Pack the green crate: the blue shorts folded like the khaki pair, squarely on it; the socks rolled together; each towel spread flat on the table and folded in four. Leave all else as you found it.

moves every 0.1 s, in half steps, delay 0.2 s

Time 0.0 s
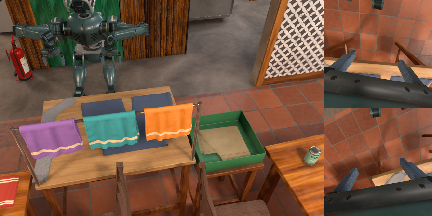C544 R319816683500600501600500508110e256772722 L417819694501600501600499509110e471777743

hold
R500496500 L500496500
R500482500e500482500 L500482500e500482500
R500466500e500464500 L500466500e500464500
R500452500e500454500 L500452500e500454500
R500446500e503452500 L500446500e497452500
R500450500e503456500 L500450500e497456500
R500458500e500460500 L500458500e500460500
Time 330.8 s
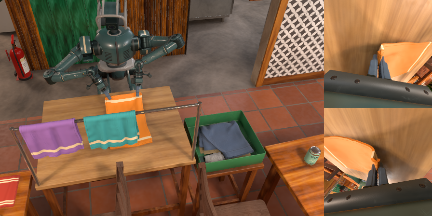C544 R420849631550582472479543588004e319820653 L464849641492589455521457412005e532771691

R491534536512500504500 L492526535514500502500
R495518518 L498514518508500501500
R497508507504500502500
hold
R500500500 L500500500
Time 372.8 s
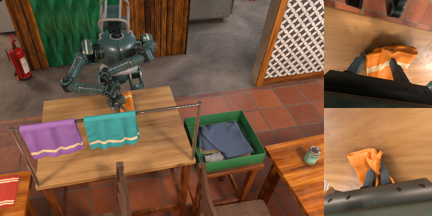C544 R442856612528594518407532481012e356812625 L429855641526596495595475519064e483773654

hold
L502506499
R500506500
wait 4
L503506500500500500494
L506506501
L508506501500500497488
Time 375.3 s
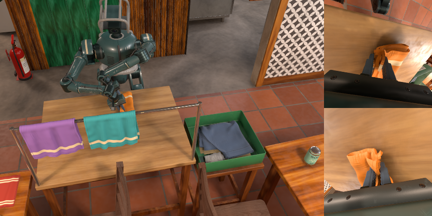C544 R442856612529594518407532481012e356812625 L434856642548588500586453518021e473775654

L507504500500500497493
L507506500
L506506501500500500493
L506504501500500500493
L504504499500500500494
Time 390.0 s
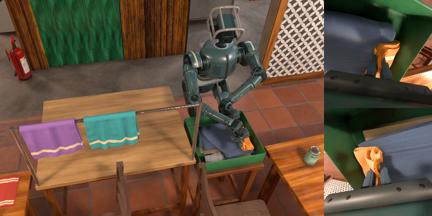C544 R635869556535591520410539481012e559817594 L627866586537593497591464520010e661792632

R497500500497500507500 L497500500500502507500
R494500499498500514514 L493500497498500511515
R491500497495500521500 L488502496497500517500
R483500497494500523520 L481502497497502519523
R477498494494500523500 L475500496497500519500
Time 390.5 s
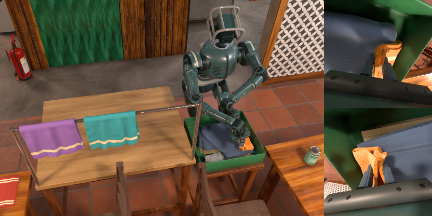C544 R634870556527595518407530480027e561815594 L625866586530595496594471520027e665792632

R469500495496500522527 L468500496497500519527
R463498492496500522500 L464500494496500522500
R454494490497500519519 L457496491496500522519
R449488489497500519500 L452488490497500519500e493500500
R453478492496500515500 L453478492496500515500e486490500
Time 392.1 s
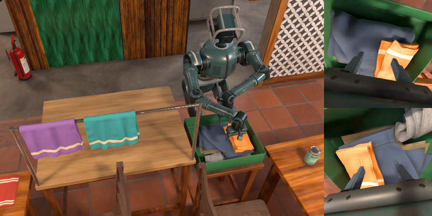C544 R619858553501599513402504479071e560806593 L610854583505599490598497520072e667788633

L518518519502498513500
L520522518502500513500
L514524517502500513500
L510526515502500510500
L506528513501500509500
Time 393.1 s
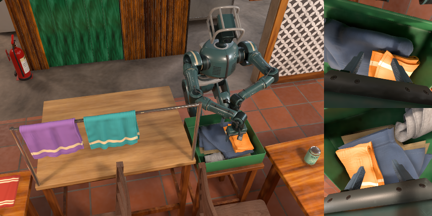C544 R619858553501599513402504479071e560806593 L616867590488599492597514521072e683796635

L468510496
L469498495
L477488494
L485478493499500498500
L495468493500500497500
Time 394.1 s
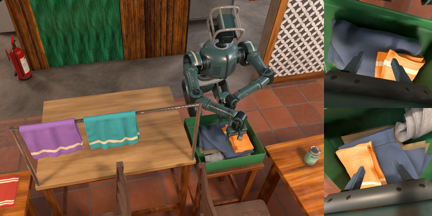C544 R619858553501599513402504479071e560806593 L609862587491599493597510521072e674794633

hold
hold
hold
R498484501500508500500 L508484501499506498500e504482502
R496468501502516499497 L518464502499514496497
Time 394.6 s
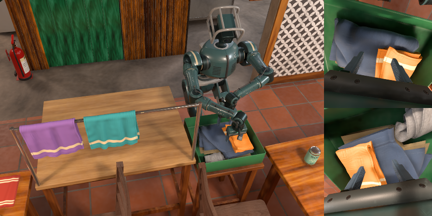C544 R619858553501599513402504479071e560806593 L609860586492599493597509521072e674793633

R493448500500526497500e482470498 L531440503497522492500
R491440501502534496497 L537428504499528491500
R491438501502536496500 L542428505498530490497
R494448502501536494500 L545440505498532490496
R497460502496534491500 L548452503495532486500
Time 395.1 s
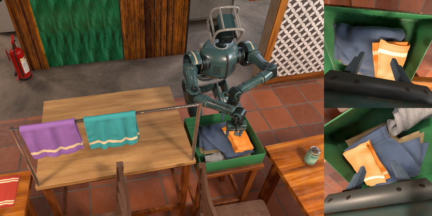C544 R617845553506599513400506502066e555800592 L617845587497600492600503501066e679784635

R497468502492532486497 L550462502493530483500
R497472502490530485500 L553468502491530480500e524468517
R498476504489530484500 L557472502492528479500e527466521
R500478507489530484500 L560474499492528479500
R497480507490530482500 L559476498491530480496
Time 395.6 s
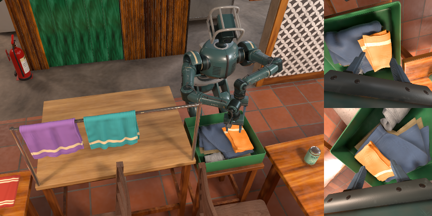C544 R616837554520598503406518530063e544799593 L630835588510598484596486474065e686776640

R499480506490530482500 L559478498491530480500
R499480506489530484496 L559478498490530478495
R499484506489530484500 L558480496490528478500
R498484504487530482497 L557482494491528480500
R500484503487530482500e466498511 L553484492491530480500
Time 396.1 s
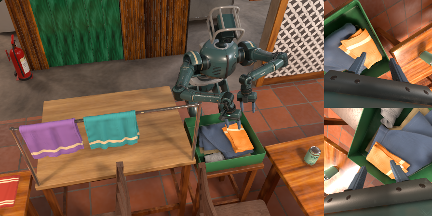C544 R616832555533593486422536551059e533800596 L646829588523593471581466452060e695771646

R500482500489530484500e469492512 L549482493491530480500
R500482497486528483500e474496511 L546482492488526479497e524480527
R501482494481524484500 L542484490483520480500
R505482494475520486500 L541482489478518479500
R510480493472518485497 L541484486475516481500
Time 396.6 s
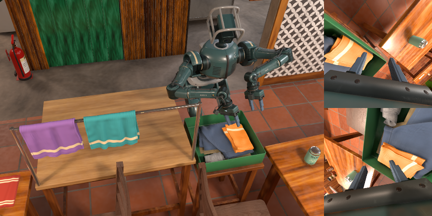C544 R616827555541584465444554563058e525800598 L659825586531584455560446440057e702767653

R514480495471518486500 L541484486473514482500
R514480495471518486500 L540484484473514482500
R517480496470518485500 L539482485473514479497
R518480495470518485500 L536484485473514479500
R519480496470518485500 L533484484473514479500
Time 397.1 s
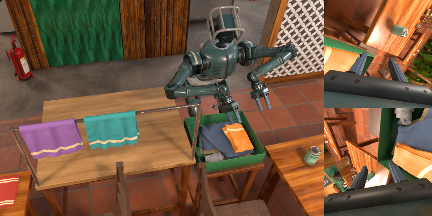C544 R619822554543566438462575554055e523801599 L669821583537565433540424448054e709765659

R519480496470518485500 L532484483473514482500
R520480498471518486497 L526484482473514482500e518502515
R519480496471518486500 L522484482475514481500
R518480497470518485500 L516482481473514479497
R515482497470516485500 L512484482472514481497
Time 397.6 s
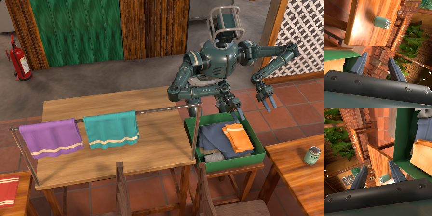C544 R624817553538541417481591536052e529805597 L677816578536540416520409465054e714766663

R513480498468510488500 L508484480472510481500
R513478498465502492500 L503482481469506480500
R514480495462498495500 L502480482469504480500
R515480494462496495500e507512500 L502482482469504480500e499530481
R517482496463496496500e509510499 L503482481469504480500e505540482
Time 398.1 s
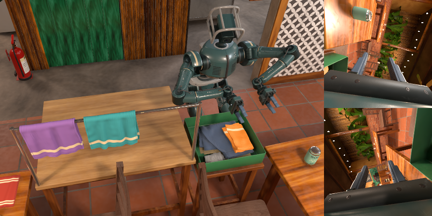C544 R628812552535511407493599509052e534810596 L679812574534511407500401488051e715771661

R515480494462498497500e509512499 L505482482469504480500e509550484
R514482492462498497500 L503480483466504480500e506550484
R514482492462496495500 L503482483466504480500e504548485
R514482492462496495500 L500484483468504478500e506550488
R514484492463496496497 L500484486469502480500e505548489
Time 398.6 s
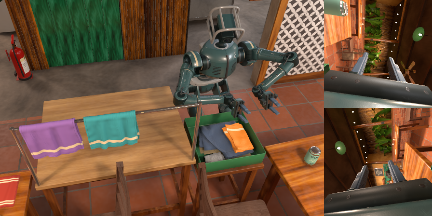C544 R632807550537478410497597475052e536814595 L680807569530478407482403517051e716782657

R513488494471498496500 L502486489474502484500
R508490497479498498500 L500490493482502488500
R504494499487498499500 L499494496491502494500
hold
R500502500500500500500
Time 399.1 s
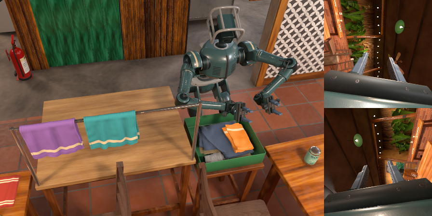C544 R634804549538457419501588453049e539816595 L680804566524457413470411535051e716789655

hold
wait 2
B497499500
B490496498
B480492497
B470488495
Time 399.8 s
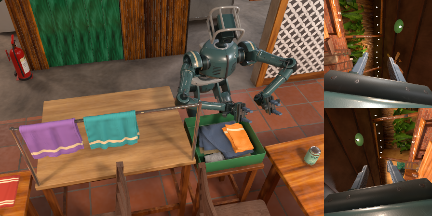C544 R634804549538457418500588453049e538816597 L680804566524457413470411535051e715789656

B461484493
B452481492
B445479491
R500498503 B440477490
B437475489
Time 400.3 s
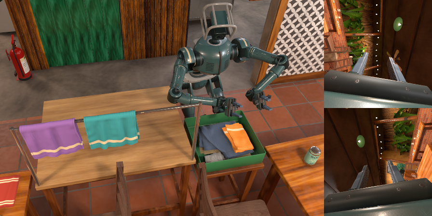C544 R617804564537457418499588453049e520816615 L663804580522457412471411536051e699789670

B436474489
B436475489
B437476489
B441477490
B447479491
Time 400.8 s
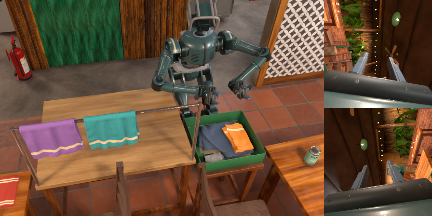C544 R588804591533457416498588453049e493816646 L635804605518457412472411537051e674789693

B454482492
B462485493
B471488495
B481492497
hold
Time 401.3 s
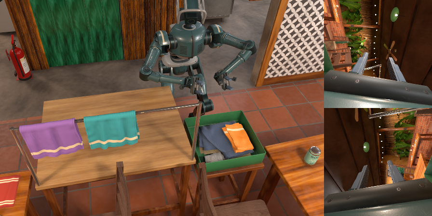C544 R567804612531456415496588453049e476816667 L614804624516457411473411538051e658789710

B499498500
B501496500
B500492499
B499489499
B499485499
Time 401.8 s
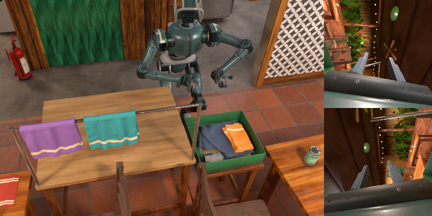C544 R564804614530457415496588453049e473816669 L611804626515457411474411538051e655789711

B499482499
B500478498
B500476498
B500473498
B499471497
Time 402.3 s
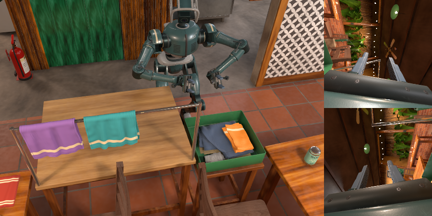C544 R554804612530457415496588453049e463816667 L601804624515457411474411538051e645789708

B499468497
B500466497
B500464497
B500463497
B499461497
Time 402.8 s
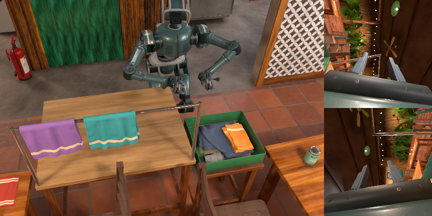C544 R537804608529457415495588453049e445816664 L584804619514457411474411538051e628789703

B499460497
B499460497
B500460497
B500459497
B500459496
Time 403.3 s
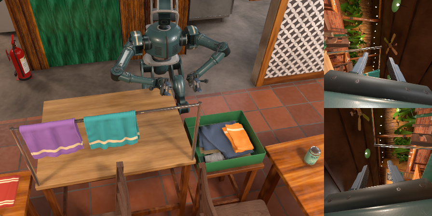C544 R515804603528457414495588453049e424816660 L562804614513457411475411539051e607789698

B499460496
B499461497
B500462497
B500463497
B500465497
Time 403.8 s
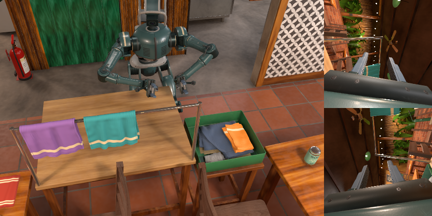C544 R493804599527457414494588454049e402816657 L540804609512457410475411539051e586789692

B499466498
B499469498
B500471497
B500474497
B500477498
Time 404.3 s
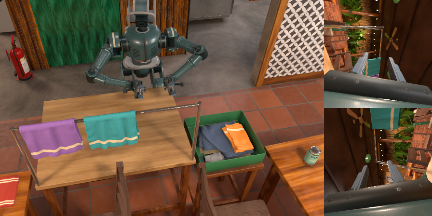C544 R474804595526457414494588454049e385816654 L521804605511457410475411539051e569789687

B500480499
B500483499
B500486499
B500490499
B500493499
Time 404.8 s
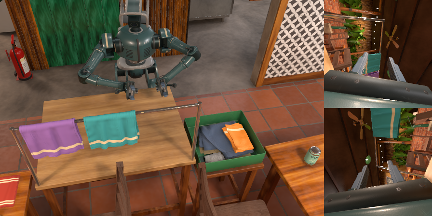C544 R462804593526457414494588454049e374816653 L510804602511457410476411539051e558789685

hold
B501497500
B504494500
B509489500
B513483500
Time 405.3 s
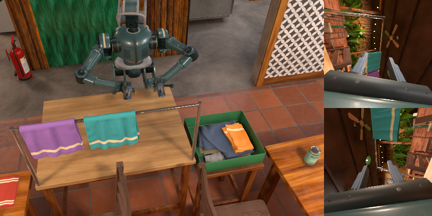C544 R459804592526457414493588454049e372816652 L507804602511457410476411540051e556789684

B517478500
B520473500
B523470499
B526467499
B528464500
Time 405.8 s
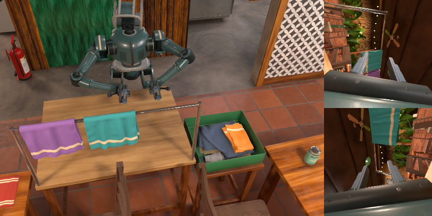C544 R450804582526457414493588454049e362816641 L498804592510457410476411540051e546789672

B529462500
B529462500
B529462499
B528463499
B527464499
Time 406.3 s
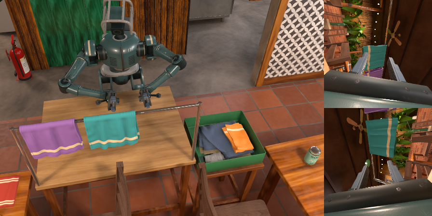C544 R434804564525457414493588454049e345816622 L482804573510457410476411540051e530789654

B526467500
B523470500
B520474500
B516479500
B513484500
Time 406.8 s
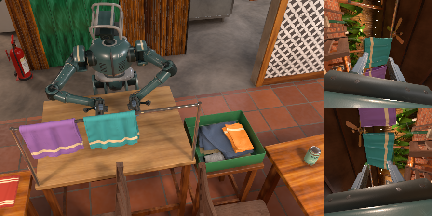C544 R419804547525457413493588454049e331816607 L467804556510457410476411539051e516789638

B509489500
B505494500
hold
hold
hold
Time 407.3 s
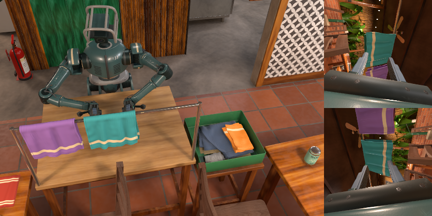C544 R414804541525457414493588454049e327816601 L462804550510457410476411540051e511789633

hold
R506498481500498500500 L503496481
R515496458501496502500 L508492455
R523494428500494503500 L512490426502502499500
R529492412500494503500e540486484 L516488408500504497500e478500486
